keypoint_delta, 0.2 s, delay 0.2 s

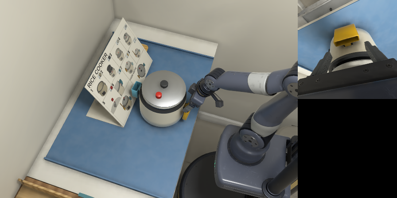R 178 1176 729, -33 93 15, -41 0 -91, 86. Base. Camera 2199, 0 85 53, 100 0 0

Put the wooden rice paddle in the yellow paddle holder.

R487427566485494500492495509 B500500500
